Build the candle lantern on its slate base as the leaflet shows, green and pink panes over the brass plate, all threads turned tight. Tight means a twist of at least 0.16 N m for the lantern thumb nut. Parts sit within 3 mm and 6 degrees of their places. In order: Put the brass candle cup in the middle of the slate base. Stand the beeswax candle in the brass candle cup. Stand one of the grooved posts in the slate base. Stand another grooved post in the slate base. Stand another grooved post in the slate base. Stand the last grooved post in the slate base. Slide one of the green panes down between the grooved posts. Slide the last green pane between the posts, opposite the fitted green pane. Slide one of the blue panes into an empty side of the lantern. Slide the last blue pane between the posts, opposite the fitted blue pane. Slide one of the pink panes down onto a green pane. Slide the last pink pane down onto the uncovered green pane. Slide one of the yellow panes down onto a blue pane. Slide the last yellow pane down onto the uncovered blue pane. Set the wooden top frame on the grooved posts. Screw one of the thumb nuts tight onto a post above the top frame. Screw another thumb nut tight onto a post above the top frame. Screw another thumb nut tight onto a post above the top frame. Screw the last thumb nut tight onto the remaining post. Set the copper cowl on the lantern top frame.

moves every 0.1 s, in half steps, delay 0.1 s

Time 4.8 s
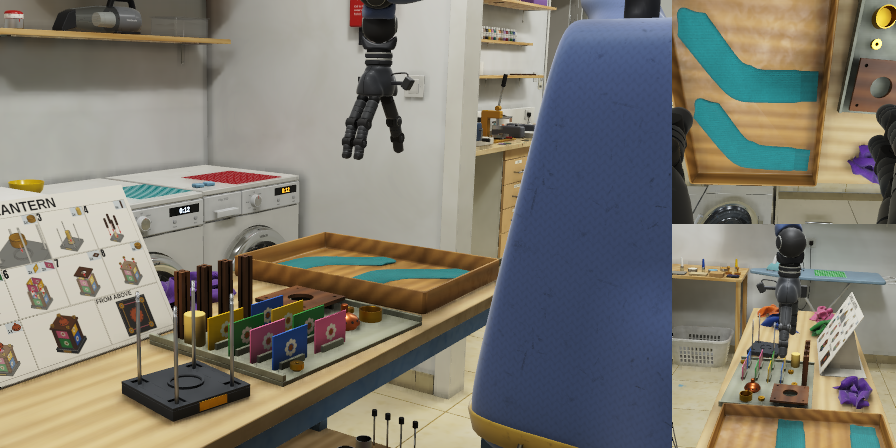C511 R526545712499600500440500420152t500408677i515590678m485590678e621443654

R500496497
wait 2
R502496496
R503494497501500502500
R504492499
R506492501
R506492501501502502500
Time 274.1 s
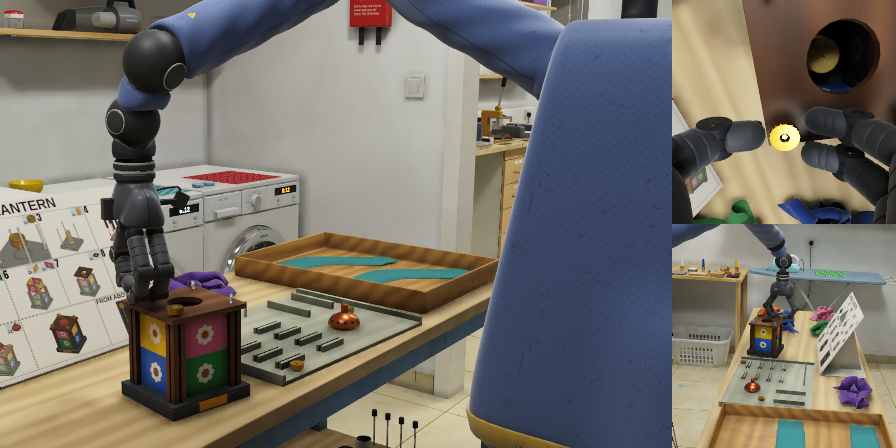C511 R428588552499600499554500416029t500474659i515525660m485525660e515456606

R500498497501390502500
R500498497501392502500
R500498497500392500500e503466459
R502498496500390500500
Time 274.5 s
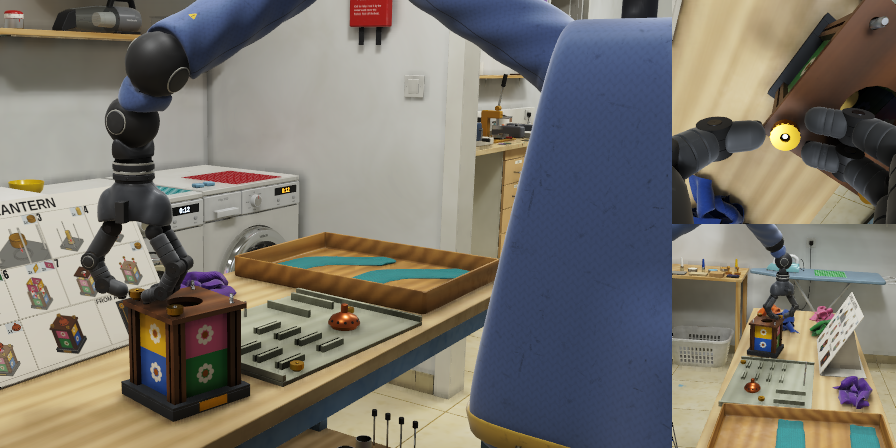C511 R428588552499600499599501489029t500474659i515525660m485525660e516448598

R502496496500390500500
R502496496500390500500e502468452
R500498497498390501500
R502498496500390503500
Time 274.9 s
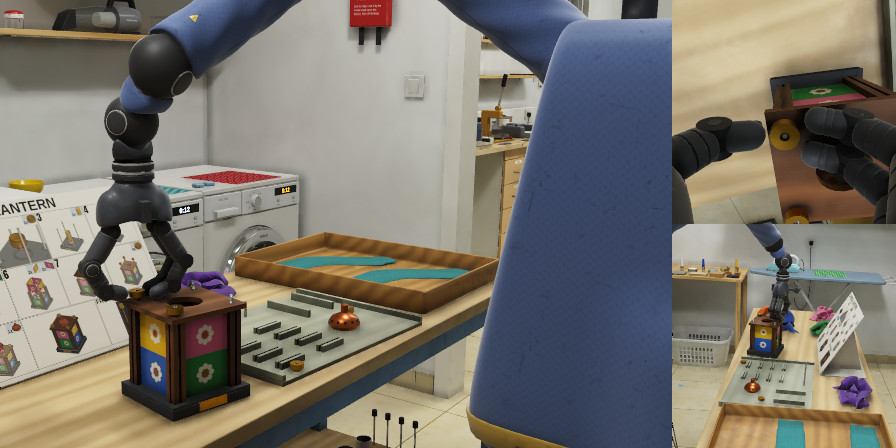C511 R428588552499600500577501563029t500474659i515525660m485525660e517440588

R500498497501392502500e500472446
R503498497501392502500
R502496496500392500500
R503498497500390500500e499480442
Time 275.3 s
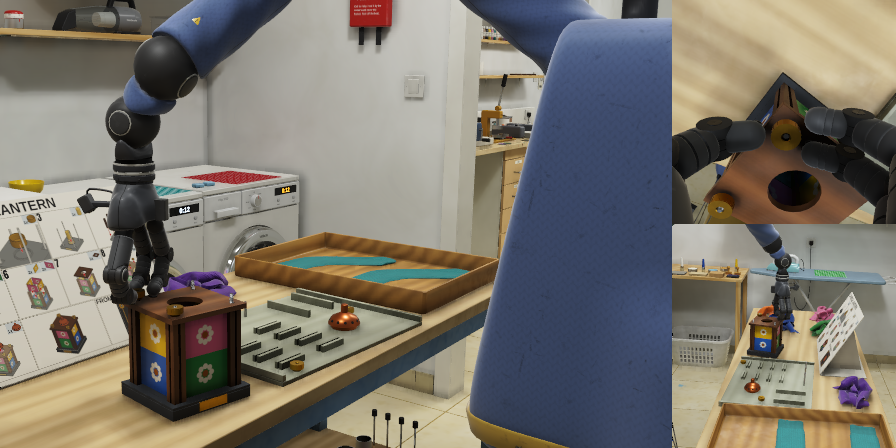C511 R428588551499600500510500600029t500474659i515525660m485525660e518433577

R503498500500390500500
R503498500500392500500
R502498499500412500500
R502496499500452500500
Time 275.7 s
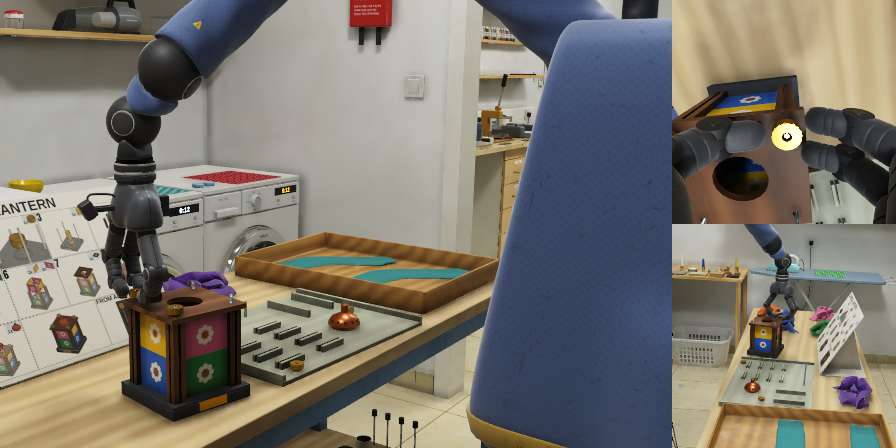C511 R429588551499600500437500577029t500474659i515525660m485525660e519429564

R502498499500486500500
hold
hold
Rt500507500i500495500m500495500
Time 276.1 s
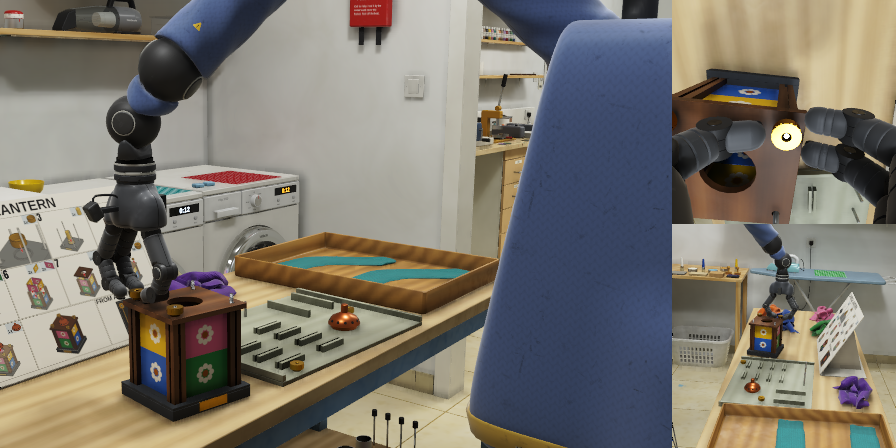C511 R429588552499600500427500569029t500474659i515525660m485525660e519428561

R499496498e496508521
R499496498500502500500i500495500m500495500e497512531
Rt500503500i500495500m500495500e497512531
R502498499500502500500t500498499i500495500m500495500
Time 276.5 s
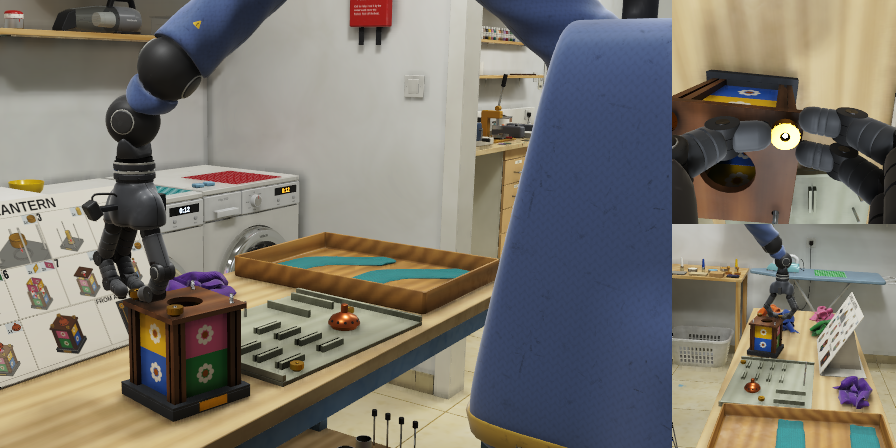C511 R428588551499600499428500569018t500480659i515520660m485520660e519429564

R502498499500502500500i500495500m500495500e496510524
R500498497500504500500i500495500m500495500e495512522
R500498497500506500500t500499500i500499500m500495500
R500498497500518500500i500501500m500498500
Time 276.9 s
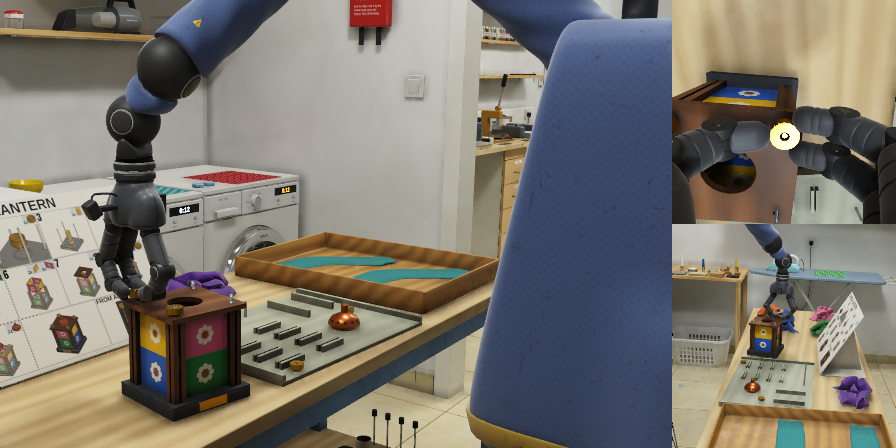C511 R428588552499600499429500571015t500477658i515515660m485515660e519430569

R502498496500534500500t500503499i500498499m500498499
R502498496500554500500t500506498i500496498m500497498
R500498497500570500500t500508497i500494497m500495497
R500498497500588500500
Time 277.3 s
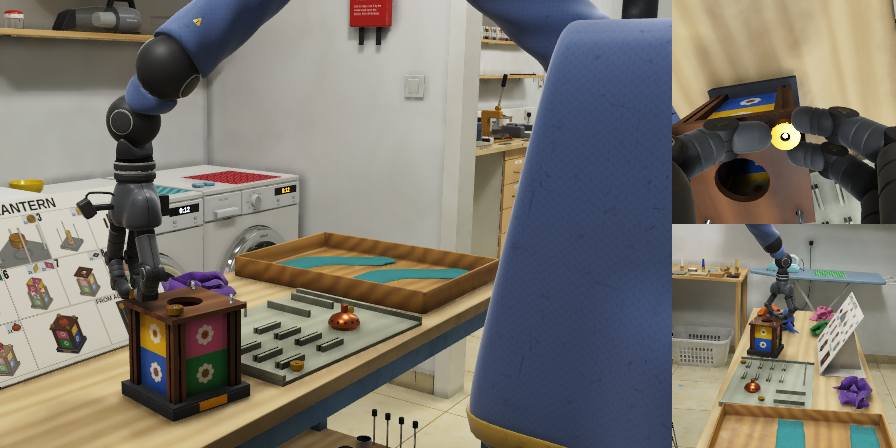C511 R428588552499600499447500585013t500479658i515515660m485514660e519431573

R500498497502602499500t500507497i500494497m500494497
R497498497502608499500e489534547
R497498497500610500500
R499498498500610500500i500494498
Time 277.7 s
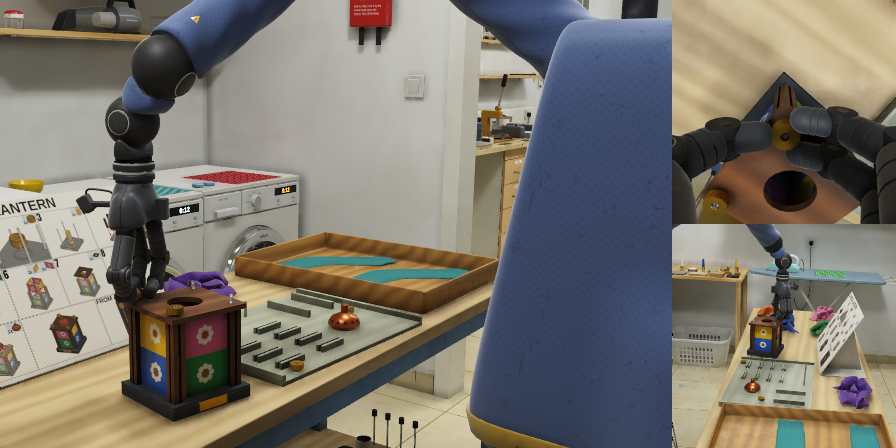C511 R428588551499600499524501597010t500480658i515514659m485513660e518437583

R499498498500610500500e489540547
R499498498500610500500
R499498498500610500500
R499498498499610498500e489546540
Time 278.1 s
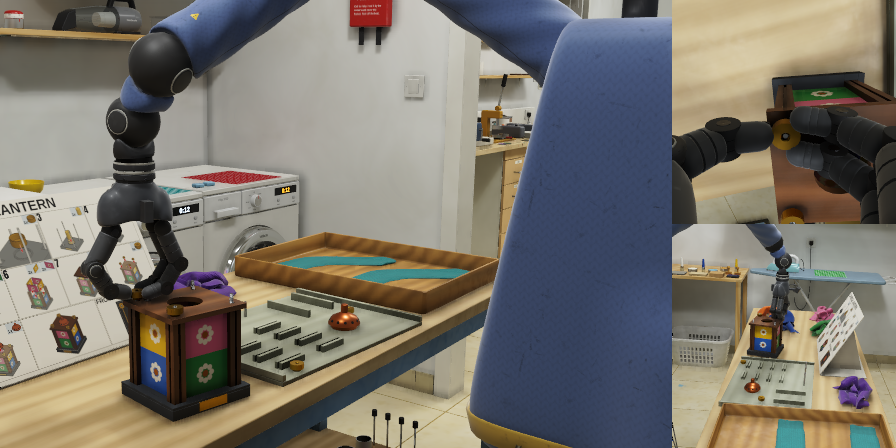C511 R428588552498600499586502551010t500480658i515514660m485513660e517444594

R500498500499608498500
R500498500502608499500
R500498500502610499500e488546533
R502498499500608500500
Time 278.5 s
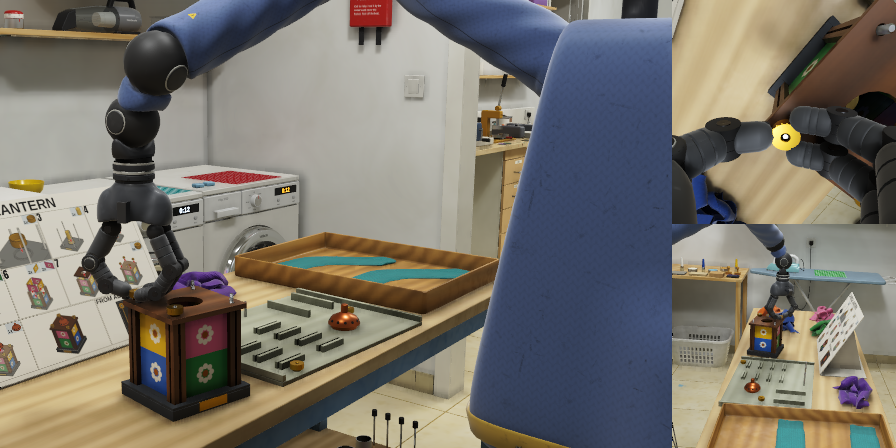C511 R428588552499600500597501475010t500480658i515514660m485513660e516453603

R502498499500606500500e491544530
R502498499499604498500
R502498499499604498500e492542525
R502498499500604500500
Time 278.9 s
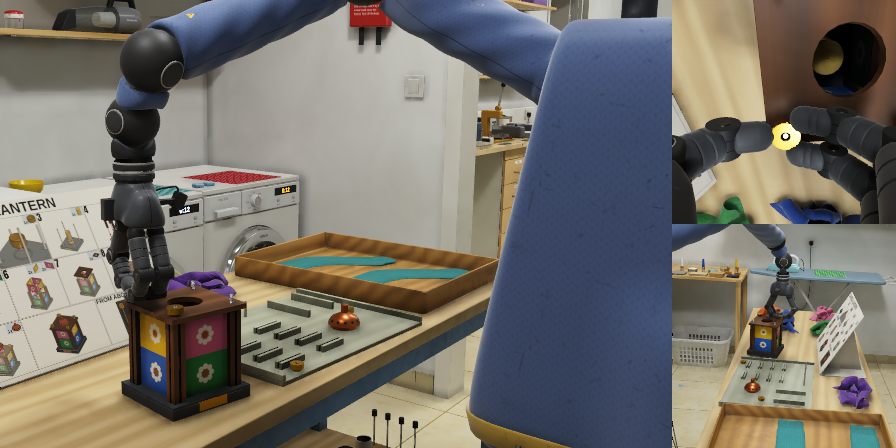C511 R428588552499600499552500415010t500481658i515514660m485513660e515461610

R503496497500604500500
R503498497500604500500e492540519
R503498497499604498500
R502496496500604500500
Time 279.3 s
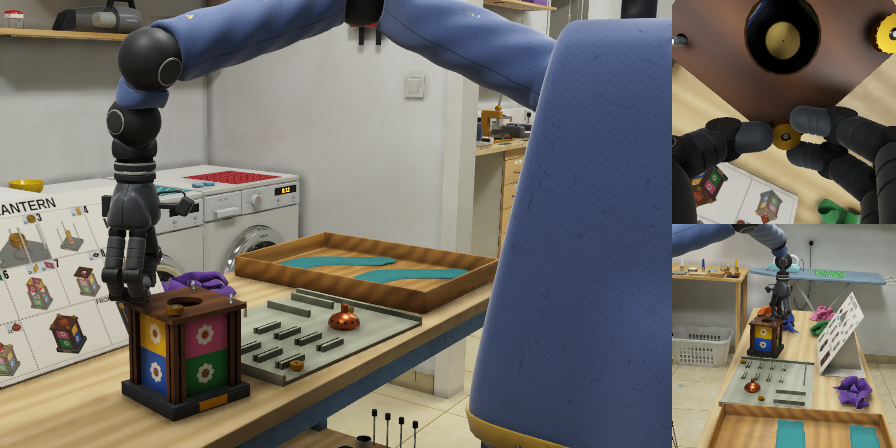C511 R428588552499600499489499401010t500481658i515514660m485513660e514469615

R503498495500604500500e491538515
R503496495500604500500
R503498495499604498500e492534509
R502498493499604498500
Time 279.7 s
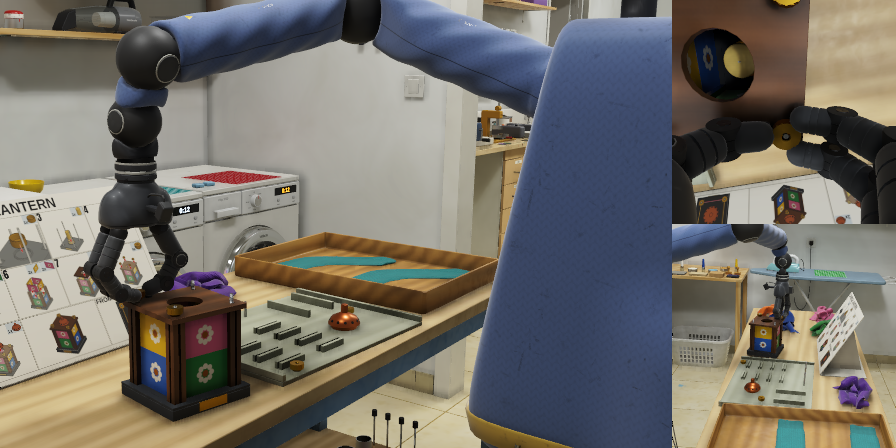C511 R429588552499600499418498442010t500481658i515514660m485513660e513476618

R502496493500602500500
R501496494500588500500
R501496494500552500500
hold
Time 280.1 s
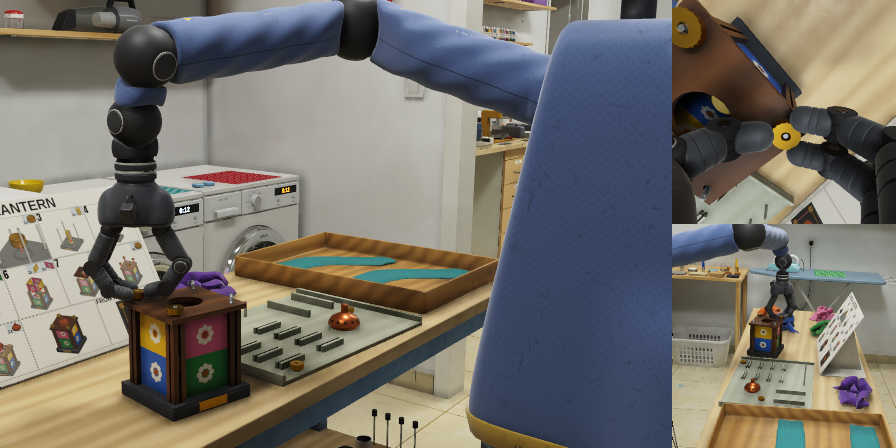C511 R429588552499600499400499505010t500481658i515514660m485513660e512483621

hold
Re499486493
Rt500503499i500497499m500497499e501474489
R502496496500496500500t500499500i500501500m500501500e501474489
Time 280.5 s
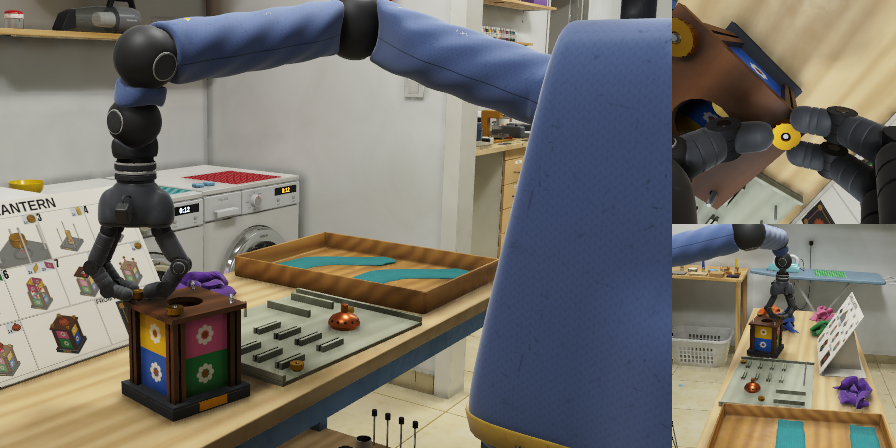C511 R429588552499600499400499508011t500480658i515514660m485513660e512483621

Rt500498500i500502500m500502500e501482492
R502498496500492500500t500497500i500503500m500503500
R502498496501484502500t500496499i500503499m500503499e496512501
R500498497501468502500t500493500i500510499m500510499
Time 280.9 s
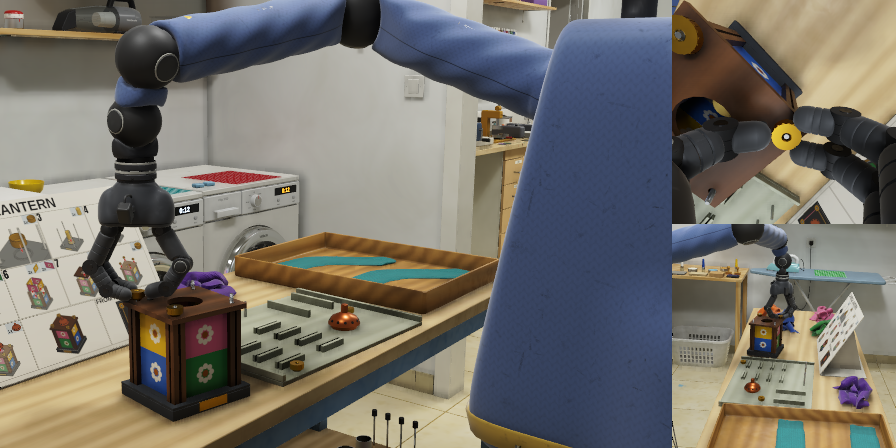C511 R429588552499600499400499504016t500478658i515517661m485516661e512478619

R500498497500450500500t500496500i500508500m500511499
R500498500502428499500
R500498497502410499500m500502500e502474486
R500498497500400500500t500501500m500499500
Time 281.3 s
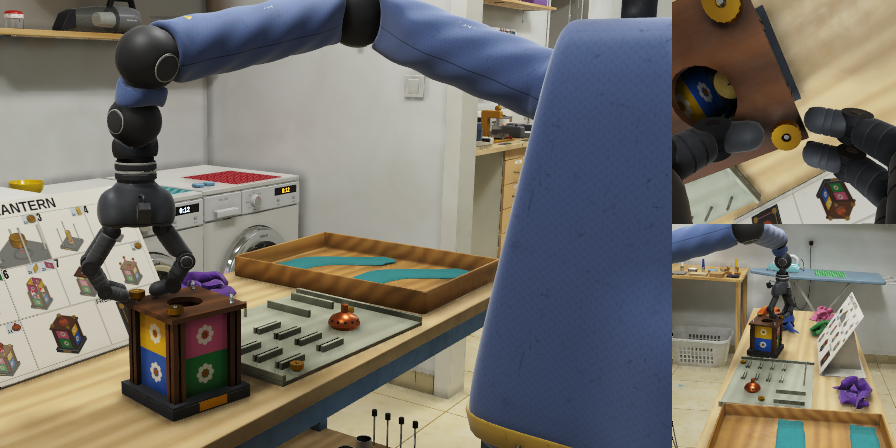C511 R429588552499600499407499463030t500473658i515525660m485527660e512478619

R500496500501396502500m500498500e505464483
R500498500501394502500
R499496498500394500500e504464479
R500500497500394500500
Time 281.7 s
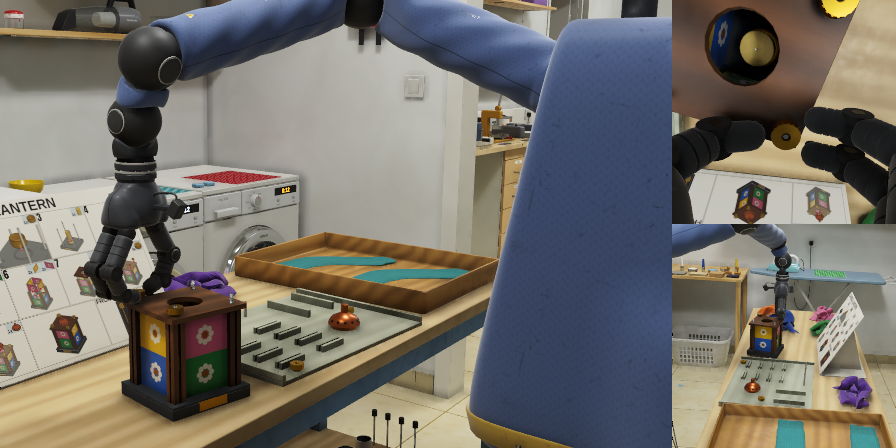C511 R429588552499600500449499414029t500474658i515525660m485525660e514470615

R499498498500396500500e504464476
R499498498500396500500
R497496497501396502500
R499498496501394502500e503466472
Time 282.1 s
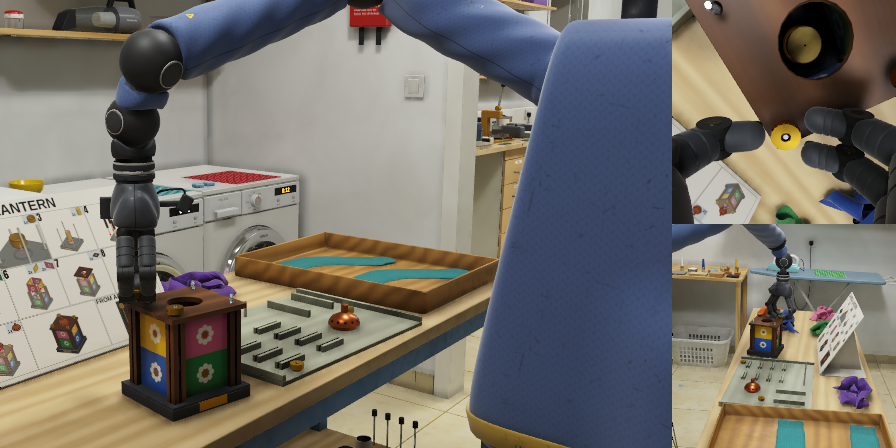C511 R428588552499600499532499405029t500474658i515525660m485525660e515462610

R500498497501394502500
R500496497500396500500e503464469
R500496497500396500500
R499496496500394500500e503464462
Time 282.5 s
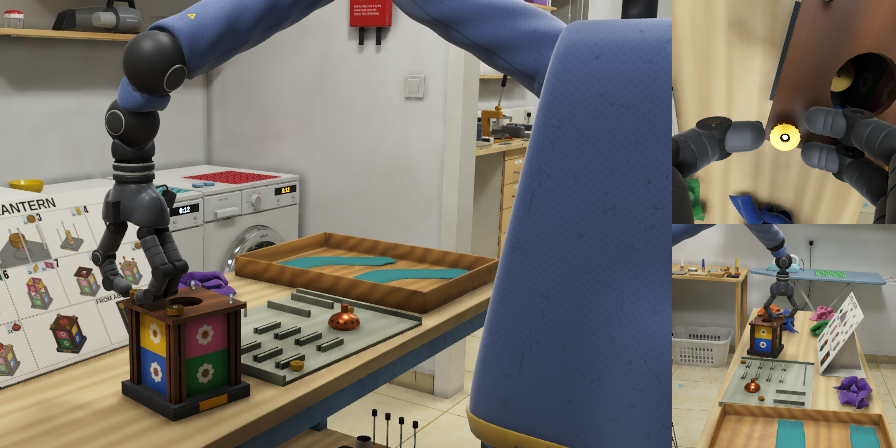C511 R428588552499600499588500453029t500474658i515525660m485525660e516454604

R502498496500392500500
R502498496501392502500
R500498497500390503500e502464458
R500498497500390500500
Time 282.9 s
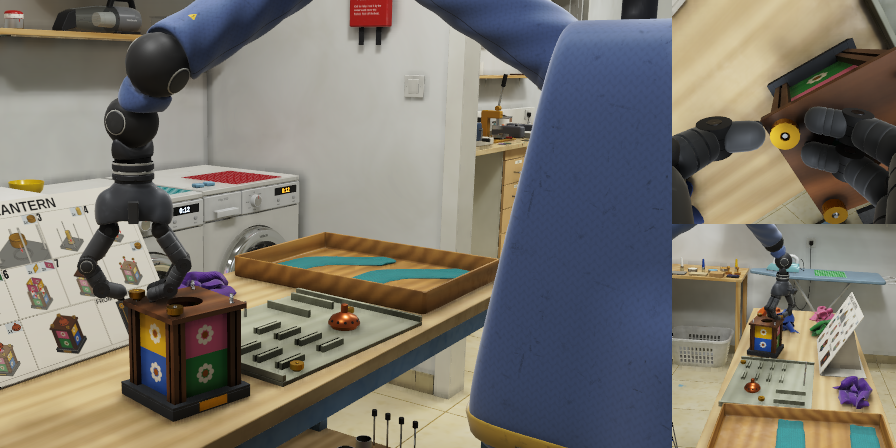C511 R428588552499600500596501529029t500474658i515525660m485525660e517446596

R502496496500390500500
R502498496500390500500
R503496497498390501500e504470451
R503496497498390501500
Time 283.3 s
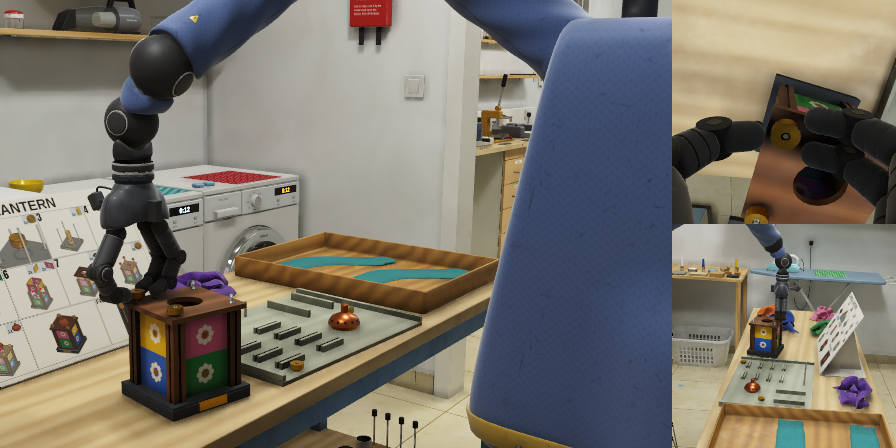C511 R428588551500600500545501589029t500474658i515525660m485525660e517438585

R503496497501390502500
R502498499501390502500
R502498499500390500500
R502498499500392500500e499484442
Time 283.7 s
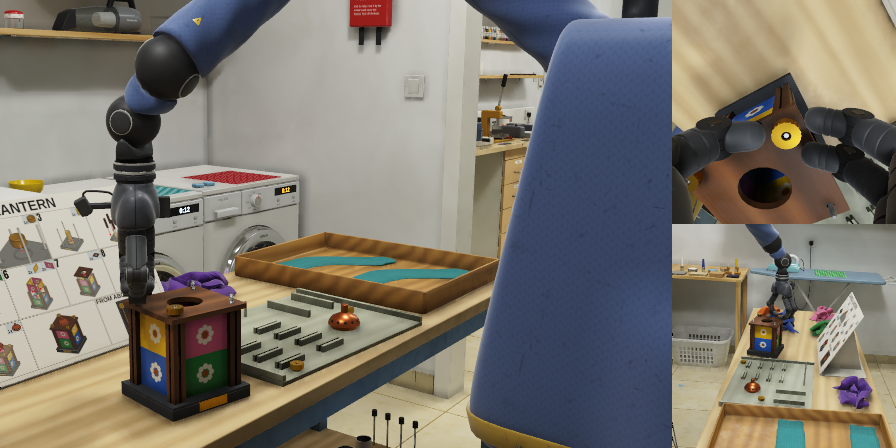C511 R428588552499600500468500595029t500474658i515525660m485525660e519432573

R502498499500396500500
R504498499500406500500
R503496500500440500500
hold
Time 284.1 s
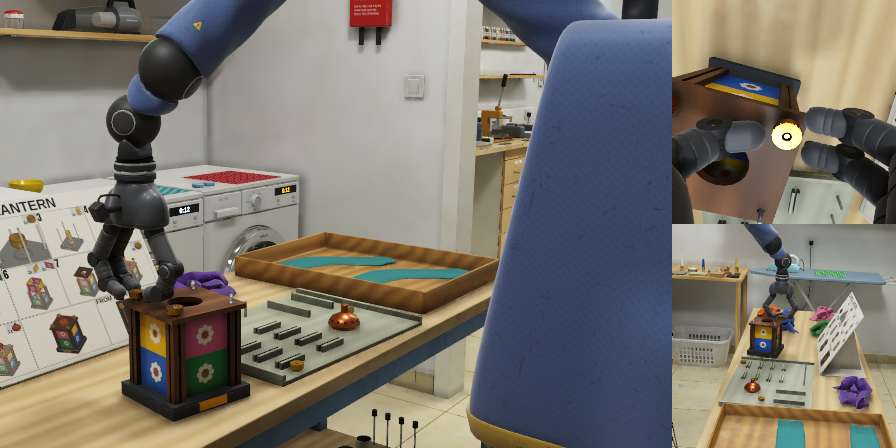C511 R429588551499600500414500551029t500474658i515525660m485525660e519428561

R499498498498496501500
hold
hold
hold
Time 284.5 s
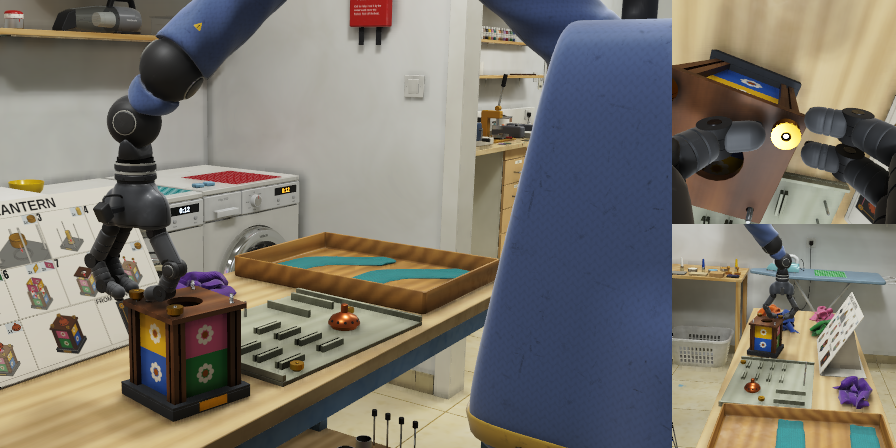C511 R429588552499600499412499547029t500474658i515525660m485525660e519428560

hold
R502496499
R502496499
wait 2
Rt500504500i500495499m500495500e493510516
R500498497500502500500e493512526
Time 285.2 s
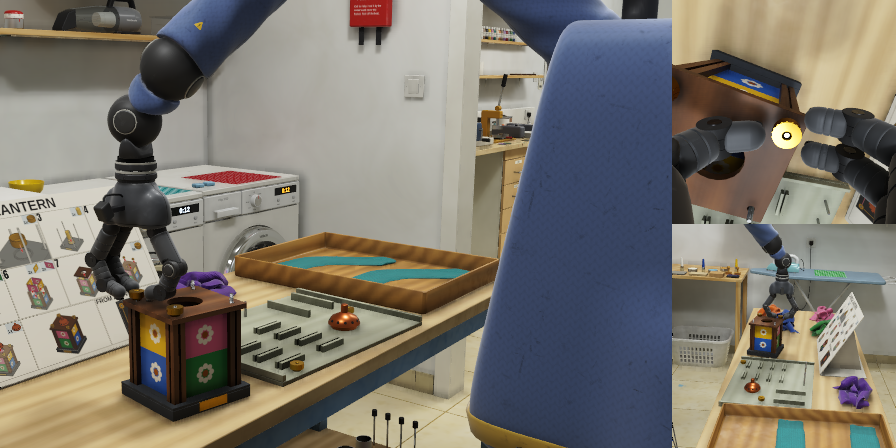C511 R429588552499600499412499547028t500474658i515525660m485525660e519427561

Ri500495499m500495500e494512528
Rt500503500i500495500m500495500e494512525
R500498497502502499500i500496500m500495500e494512525
Rt500503500i500496500m500495500e494514525
